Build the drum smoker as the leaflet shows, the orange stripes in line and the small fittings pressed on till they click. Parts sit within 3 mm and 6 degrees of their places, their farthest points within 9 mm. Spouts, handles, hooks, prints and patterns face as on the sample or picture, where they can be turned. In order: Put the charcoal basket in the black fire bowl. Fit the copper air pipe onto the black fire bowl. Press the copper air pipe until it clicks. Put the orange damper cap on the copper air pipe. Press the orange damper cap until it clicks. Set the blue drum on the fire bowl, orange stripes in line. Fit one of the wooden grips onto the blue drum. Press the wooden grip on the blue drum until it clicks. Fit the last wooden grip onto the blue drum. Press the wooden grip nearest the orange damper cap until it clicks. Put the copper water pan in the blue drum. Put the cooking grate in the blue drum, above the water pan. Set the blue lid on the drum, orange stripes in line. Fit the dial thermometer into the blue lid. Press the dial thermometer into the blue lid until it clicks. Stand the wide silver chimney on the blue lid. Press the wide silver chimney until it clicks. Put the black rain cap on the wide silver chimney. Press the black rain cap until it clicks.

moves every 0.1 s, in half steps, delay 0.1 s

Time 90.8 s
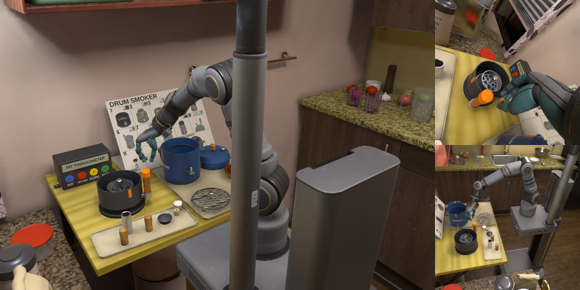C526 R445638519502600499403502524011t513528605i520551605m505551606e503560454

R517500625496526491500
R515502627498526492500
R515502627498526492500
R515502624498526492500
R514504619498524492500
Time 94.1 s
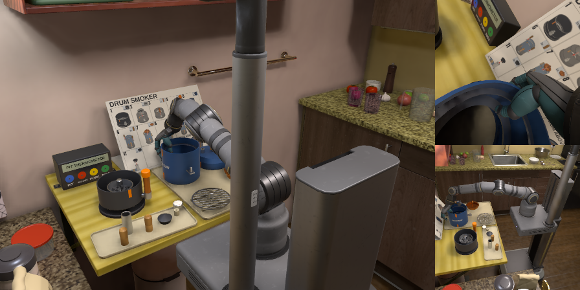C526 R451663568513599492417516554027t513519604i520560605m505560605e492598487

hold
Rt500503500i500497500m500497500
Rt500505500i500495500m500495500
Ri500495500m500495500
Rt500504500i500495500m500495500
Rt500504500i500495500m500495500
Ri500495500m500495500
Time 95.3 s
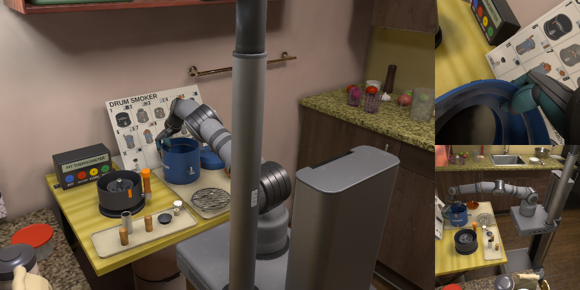C526 R451663568513599492417516554003t513530604i520546606m505546606e492598487

Rt501515494i498492496m499493495
Rt504529485i496486492m499486490
Rt506537475i495481488m498481486
Rt506534477m499482488
R501492498i493482490
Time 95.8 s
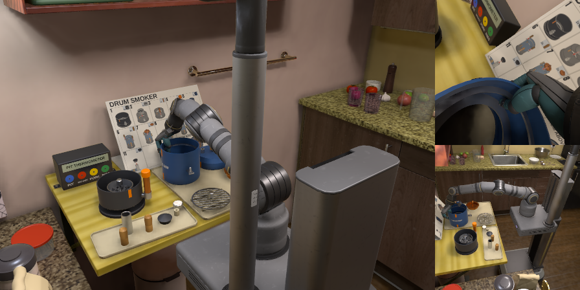C526 R451663568513599492417515554000t513534603i522542605m504543604e492598487

R501488498
R501476498t505533478i495481489
R501464498
R500440496498496499500
R496418488498492499500
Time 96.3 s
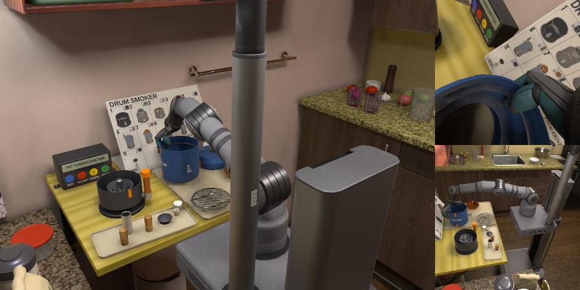C526 R451660568513599492417515554000t513535603i520543605m505543605e492596487

R490412475498480499500
R482420461499468497500
R477436450498460499500
R474446444498456499500
R472456438498456499500
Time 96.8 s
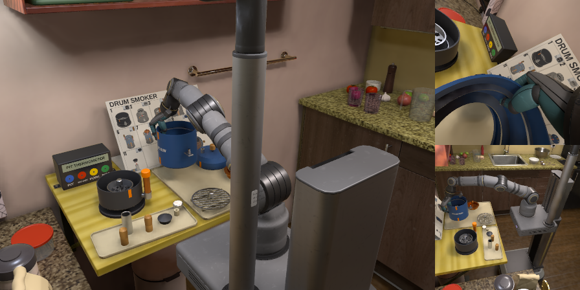C526 R447642561514599495407515534000t513535603i520543605m505543605e493587483

R470464434499456497500
R469468432499456497500
R468470431499456497500
R468470433498458499500
R468470433497456498500
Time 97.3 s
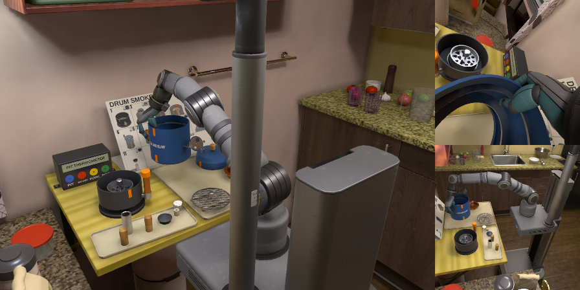C526 R440634545515599501401515499000t513535603i519543605m505543605e492581477

R468470433497456498500e488496481
R468470433499456497500e485494479
R468470431501458498500e486492477
R469470432501458498500e488494481
R469470432499458497500e488500485
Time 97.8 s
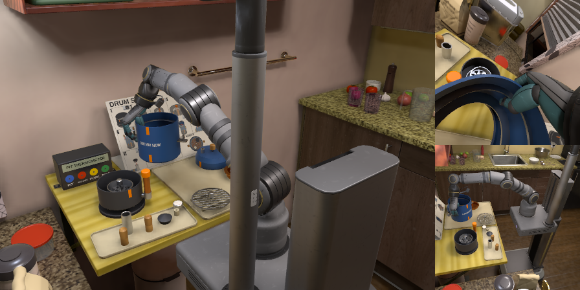C526 R432628530514599506407515465000t513535603i519543605m505543605e490579472

R470470434499456497500e486502489
R470470434499456497500e486506489
R470470434498456499500e485510491
R468470433498456499500e484514492
R468472433501458498500t505532479i495480488m498481487e480516490
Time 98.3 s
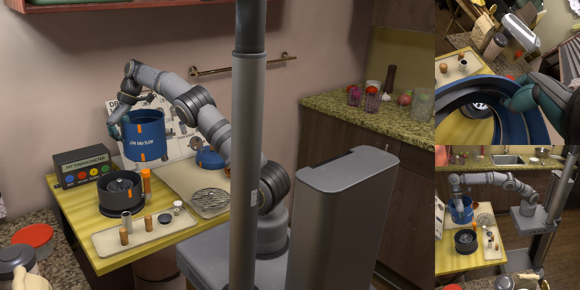C526 R425622516512599509423515438000t513535603i519543605m505543605e487580470

R469478432501458498500e477520491
R469486432501456498500
R470502434500456500500
R473522441500460500500
R482550456501470498500
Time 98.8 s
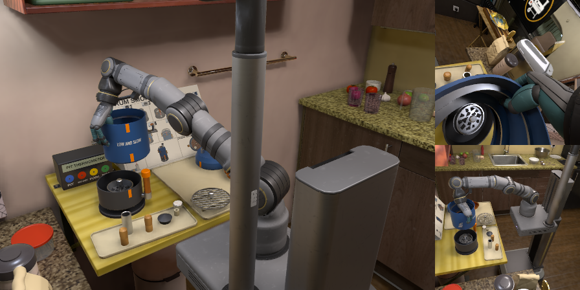C526 R416619499507599513453515413000t513535603i520543605m505543605e481585468

R491570473501480498500
R497570489503488499500
R501558498
R502534501
hold
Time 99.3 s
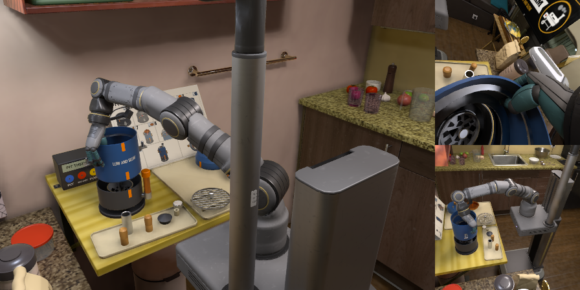C526 R414634494505599514464515408000t513535603i520543605m505543605e479585465

R503498499
hold
hold
R503496502501494503500
R503498502501490506500
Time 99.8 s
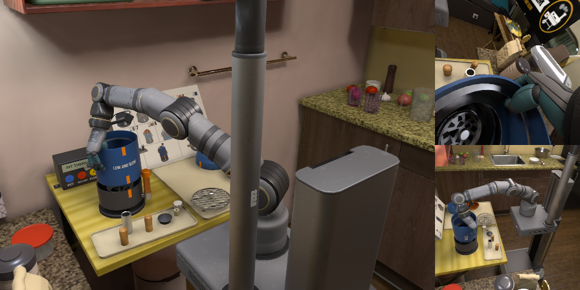C526 R414635494505599514464515408000t513535603i520543605m505543605e479585464

R503506502501490506500
R502514501
R502522501
R502524501
R502522501501500498500
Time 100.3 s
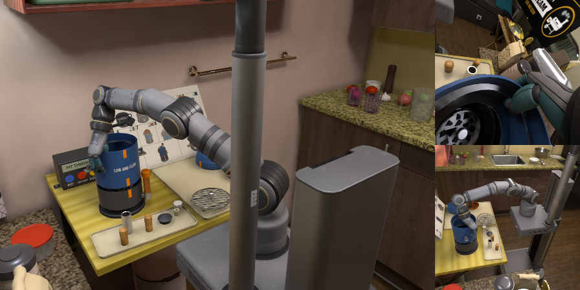C526 R414639494501599514469514406000t513535603i520543605m505543605e479585465

R502516501500500500500
R502510501
R503504499500500500500
hold
R502502501
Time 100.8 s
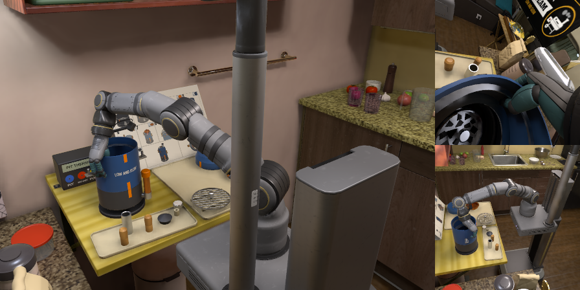C526 R414642494501599513469513406000t513534603i519542604m505542604e479586465

hold
Ri495482490
R502496501
hold
hold
hold
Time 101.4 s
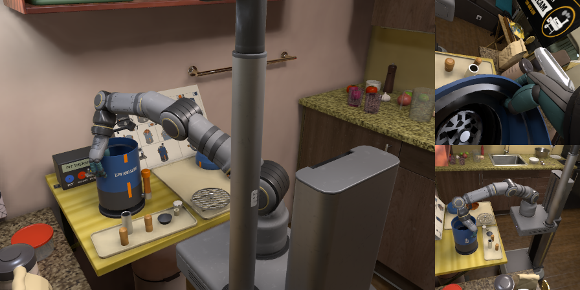C526 R414642494502599513469512406000t513534603i520543605m505543605e479586465

R502500501500500500500t504529483i495484491m498484489
Rt501513495i498493497m499493496
Rt500499500i500501500m500501500
Rt500499500
Rt500499500i500502500m500502500
Rt500499500i500502500m500502500
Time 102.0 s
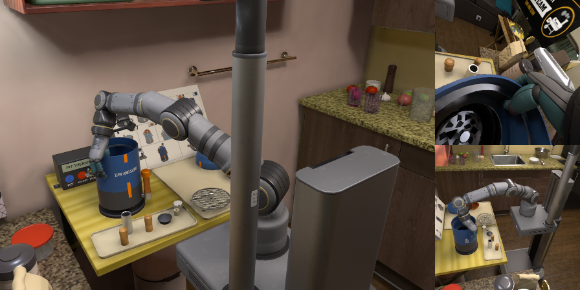C526 R414642494502599512469512406000t513532603i520545605m505544605e479586465

Rt500496500i500505500m500505500
Rt500488500i500511500m500512500
Rt500484501i500516501m500516501
Rt500481501i500519501m500519501
Rt500488501
hold
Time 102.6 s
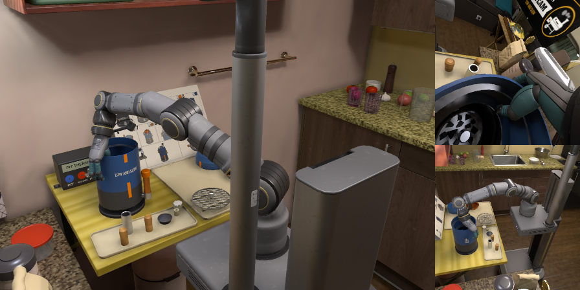C526 R414642494502599513469513406037t513514604i520564606m505564606e479586465

Ri500503499
Rt500499500
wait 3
R502500501
hold
R502498501
R502492501
R502474501
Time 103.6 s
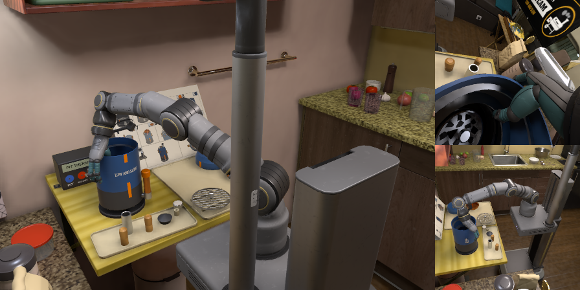C526 R414642494502599513469513406046t513510605i520569605m505568606e479586465

R502456501
R502430501
R503412499
R505406496500504500500
R509414489497508501500
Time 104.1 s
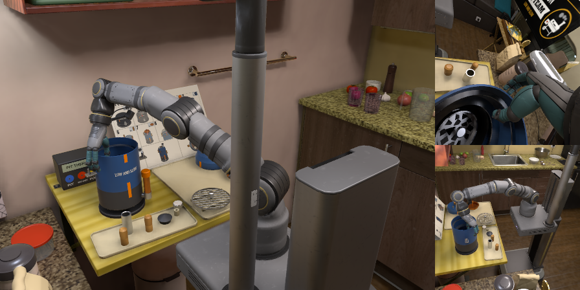C526 R414630494501599513469513406046t513510605i520569605m505568606e480585466

R516442474497516501500
R525474459494522501500
R536508442494530501500
R545534431494536501500
R549552425494542501500
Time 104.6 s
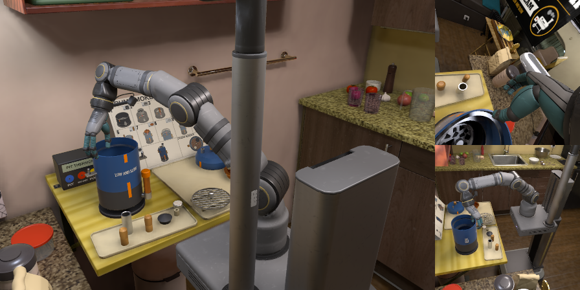C526 R419620485502600509453510412046t513510605i520569605m505568606e490568456

R550562423493544503500
R548568426493544503500
R545574431493542503500
R540582440493542503500
R534588448492542505500
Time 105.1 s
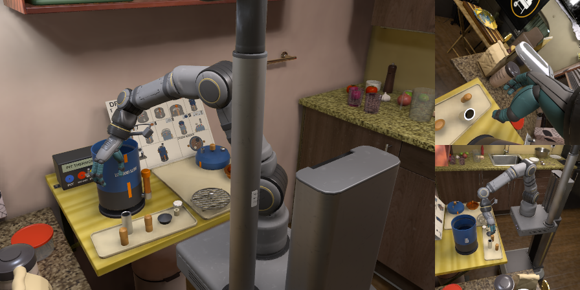C526 R428633469502600504428505431046t513510605i520569605m505568606e504558446

R526594462493538503500
R518598478496532502500e482506496
R511592490499520502500
R506576499499510502500
R502550501
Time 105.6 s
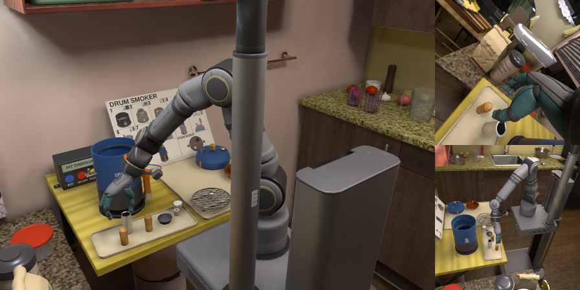C526 R434657461500600500411500454046t513510605i520569605m505568606e503558445

R501524503
hold
R502500501
hold
Rt500501500i500499501m500499500
R502510501t500505500i500495501m500495500
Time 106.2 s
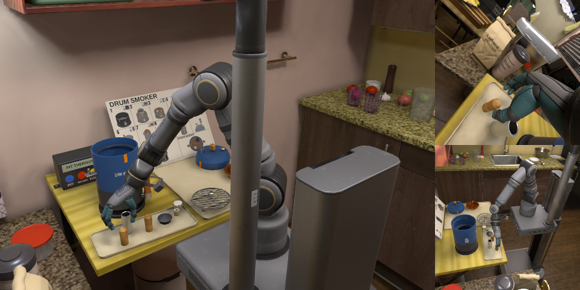C526 R434662461500600500411500454046t513510605i520569605m505568606e501559446

R502526501i500495500
R501538503t500505500i500494500m500494500
R501542503t500504500i500494500m500494500
R501532503t500504500i500494500m500494500
R502518501t500504500i500494500m500494500
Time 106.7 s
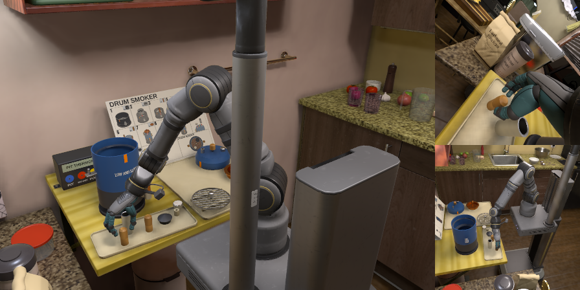C526 R434669461500600500411500454032t513516605i520561606m505561606e497561448

Rt500504500i500493500m500494500
Rt500505500i500494500m500494500
Rt500505500i499493500m500494500
Rt500505500i499493500m500494500
Rt500500499i500493499m500499499
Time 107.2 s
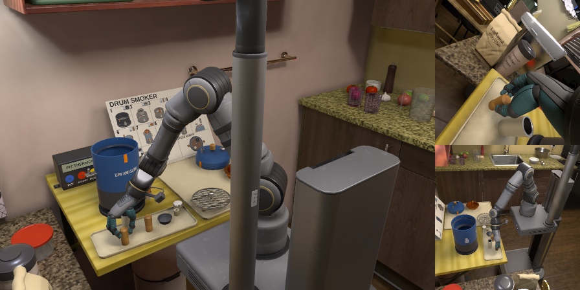C526 R434670461500600500411500454019t513521605i520552606m505553606e496562448

Rt500506498i500498498m500497498
R502496501t501512497i499497498m500496497
R502494501t501514497m500495498
R501484503t501511498m500496499
R501474503
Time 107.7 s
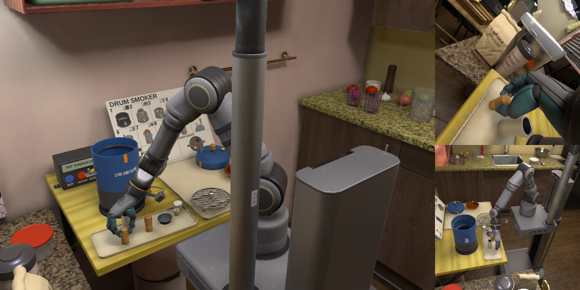C526 R434670461500600500411500454017t513522604i520551605m505552605e496562448

R498452503500504500500m500495498
R497430505500510500500i499495499
R491414511500520500500m500494498
R486410519500532500500
R479412527500540500500i499495498
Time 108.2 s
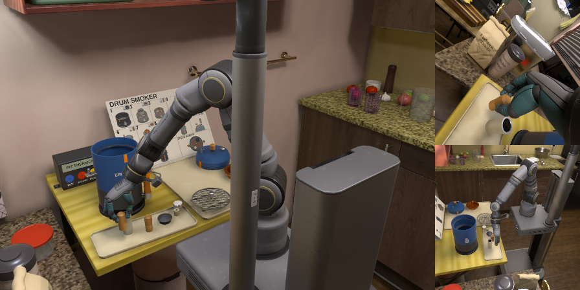C526 R432653463500600500406500465017t513522605i520551606m506552606e507556444

R472416534500544500500t501511497
R465422542500544500500
R462426547500544500500
R458430549500544500500m499494497
R457432551500544500500t500512497
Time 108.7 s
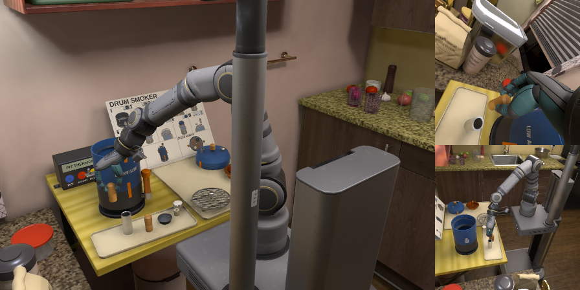C526 R425637471500600500400500496017t513522604i520551605m506552606e512554442

R456434553500544500500
R456434553500544500500i499494498
R456434553500544500500
R456434553500544500500e458514488
R456438553499544502500t501513497e449520487
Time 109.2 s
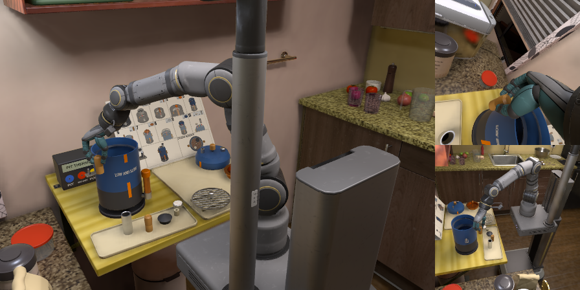C526 R415621483501600500405501530017t513522604i520551605m505552605e508556441

R453440553501544503500
R456458553502540501500
R458482549502536501500
R469518539500528500500
R481550526500520500500
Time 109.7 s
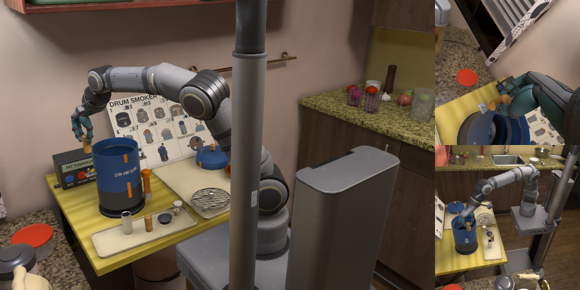C526 R404612494500600500419500559017t513522604i520551605m505552605e494562439

R494568513
R500566504502504501500
R502546501
R502524501
hold
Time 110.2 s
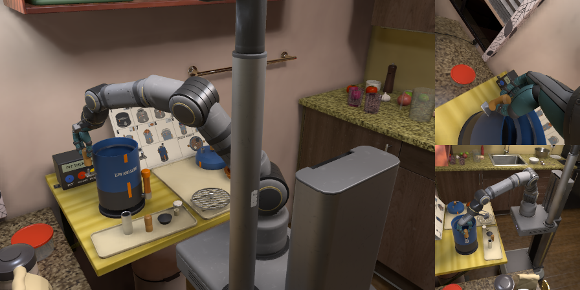C526 R402625496500600500424500565017t513522604i520551605m505552605e489566439

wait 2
R501500503
R498502503
R498508503
R499514502
R502518501
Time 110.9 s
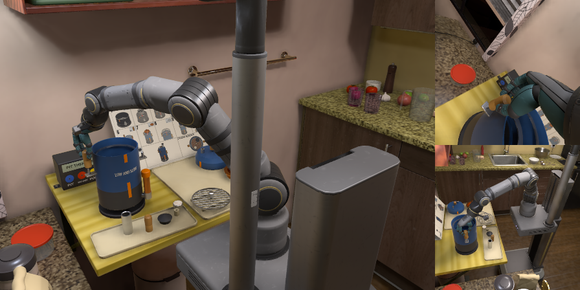C526 R402626496500600501424500565017t513522604i520551605m505552605e488566439

R502520501
R502520501
R502520501
R502516501
R501514503
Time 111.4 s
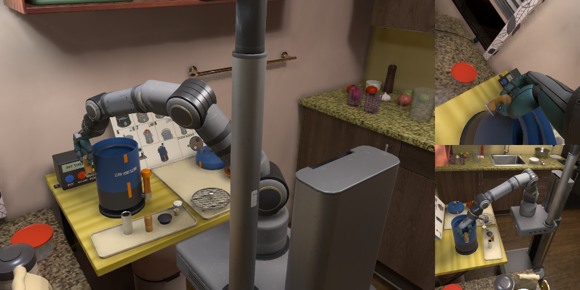C526 R402631496500600500424500564017t513522604i520551605m505552605e487567439

hold
hold
R502502501
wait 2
R502500501t500506499i500497499m500497499
R502496501t500499500i500499500m500499500
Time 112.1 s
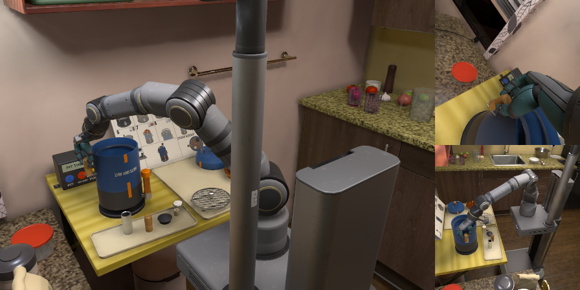C526 R401632496500600501424500564017t513522604i520551605m505552605e487567439

R502484501i500501500m500501500
R503472502t500499500i500502500m500502500
R504466500t500499500i500503500m500503500
R508466498t500498500i500503500m500503500
Rt500496500i500507500m500506500
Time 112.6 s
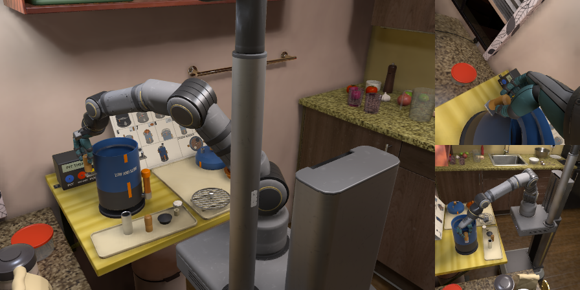C526 R402628496500600500424500565022t513519605i520553605m505555606e489566439

R504490500t500498500
Rt500501500
hold
R502498501
Rt500504500i500497500m501496500
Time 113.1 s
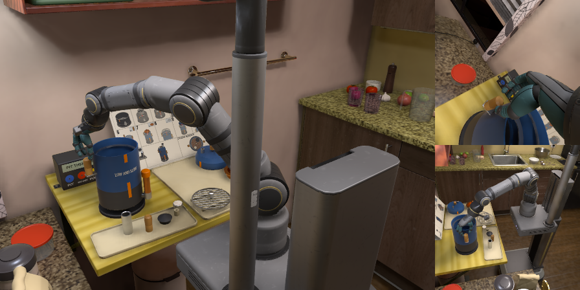C526 R402626496500600501424500564029t513519605i520560605m505560606e489566439

Rt500506500i500495500m501494500
Rt500506500i500495500
Rt500505500i499494500m500494500
Rt500505500i499494500m500494500
Rt500505500i500494500m500494500
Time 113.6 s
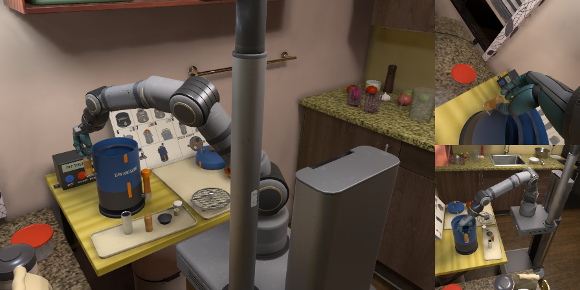C526 R402626496500600501424500564013t513526605i520552606m506552606e489566439

Rt500505500i500495500m500495500
Rt500503499i500498499m500498499
Rt500507498i499496499m499496498
Rt500501500i500499500m500499500
hold
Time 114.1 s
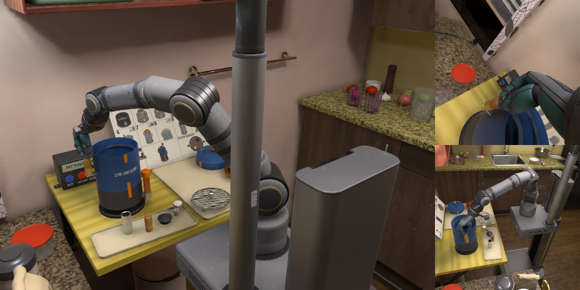C526 R402626496500600501424500564001t513533604i520547605m505546605e489566439

R502506504
R502512504
R502516504
R501518503
R503520502m500502501
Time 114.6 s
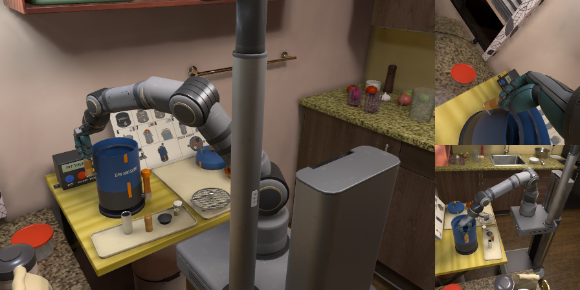C526 R402627496500600501424499565002t513531605i520547605m505545604e489566439

R503524502498500499500t500501500m500504502
R503524502
R505520503m500504503
R504502500
R503484499
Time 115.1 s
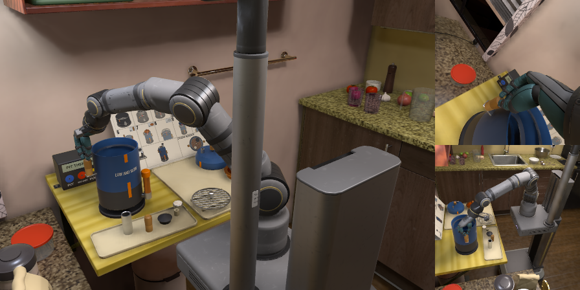C526 R402628496499600501423499564002t513532605i520547606m505545603e489566439

R503480499m500504504
hold
Rm500499500
hold
Rm500498498
R502496501t500498500i500502500m500501499
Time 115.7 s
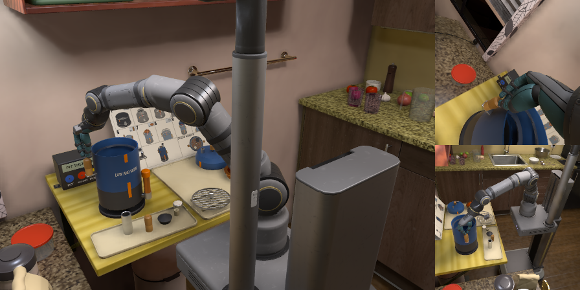C526 R403625496500600500424500565003t513532605i520547605m505548606e489565439

R507484500t500492500i500508500m500507500
R518470494500502500500t500487500i500513500m500513500
R540464485500506500500t500483500i500517500m500517500
R565470474500510500500t500484500i500515500m500515500
R588480465500514500500
